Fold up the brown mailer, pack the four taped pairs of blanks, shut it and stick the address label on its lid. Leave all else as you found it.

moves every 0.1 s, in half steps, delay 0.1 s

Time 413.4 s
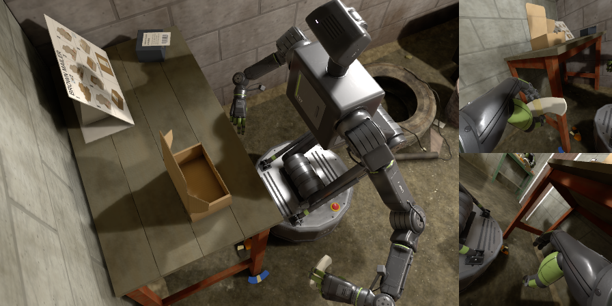C561 R505879495497593463492463408070t515504624i524589625m506589626r490540566l479539559e565804547 L567822313466578552590544493037t515480624i524430626m507426626r489457556l478458551e637795348

L452412496512510486500e482454444
L448408504512512484500e480448444
L444406512510512484500e474446446
L446414516510510486500e472450454
L466448512506506492500
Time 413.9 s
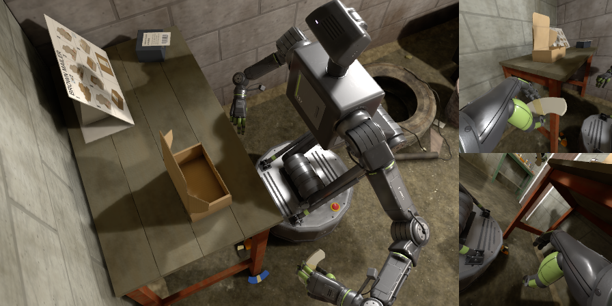C561 R505879495497593463492463408070t515504624i524589625m506589626r490540566l479539559e565803547 L555797314483576563594532487037t515480624i524430626m507426626r489457556l478458551e630781333

L488482504
L498498500500500500500
hold
L492494502502500498500
L470466512506504494500
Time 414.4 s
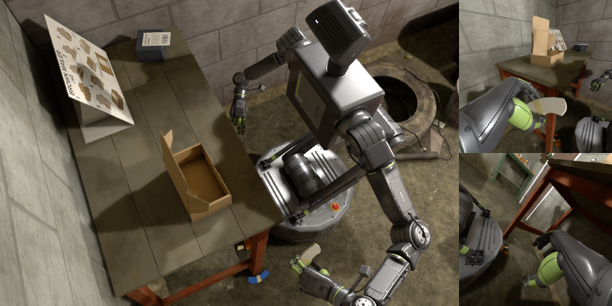C561 R505879495497593463492463408070t515504624i524589625m506589626r490540566l479539559e565803547 L552793315486575565594530486037t515480624i524430626m507426626r489457556l478458551e629779332

L448436522508510488500
L442434528508512486500
L444444530510510486500
L446456532508508486500
L444466534502504488500
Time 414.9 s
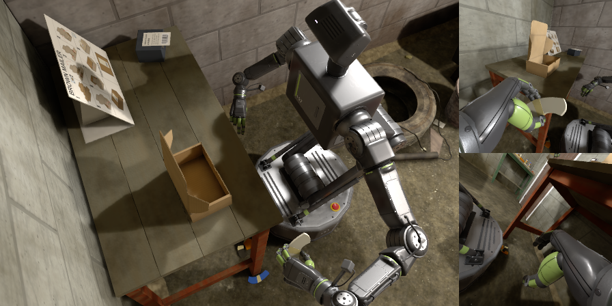C561 R505879495497593463492463408070t515504624i524589625m506589626r490540566l479539559e565803547 L540779322501570571596520479037t515480624i524430626m507426626r489457556l478458551e618769323

L442476542492496490500
L442480554482486492500e492482492
L441480564474480494500
L441482574472480496500
L437484583472480496500
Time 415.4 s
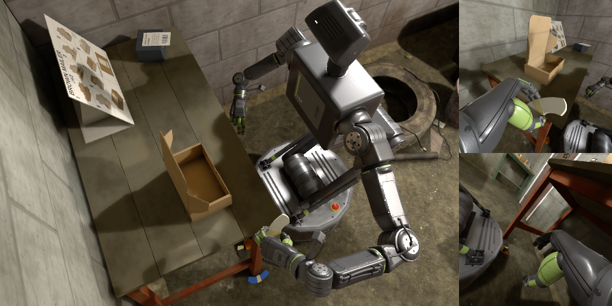C561 R505879495497593463492463408070t515504624i524589625m506589626r490540566l479539559e566803547 L525773336502579561599509486037t515480624i524430626m507426626r489457556l478458551e613766321

L435486589472478494500
L433486593474478494500
L431486595474480496500
L431488593472480496500
L433488591472480494500
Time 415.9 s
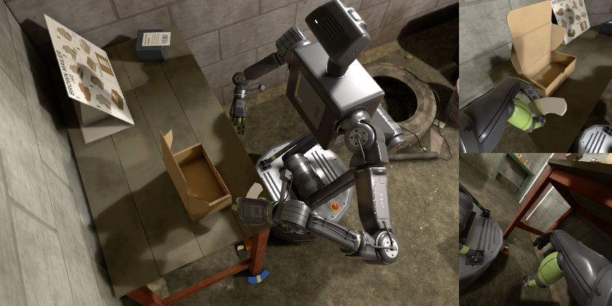C561 R505879495497593463492463408070t515504624i524589625m506589626r490540566l479539559e566803547 L507771360497592539600501503037t515480624i524430626m507426626r489457556l478458551e589767320

L435488585474480496500
L435490579474480496500
L437492567474480494500
L438494557472480494500e386456553
L440498541474482496500e414444545
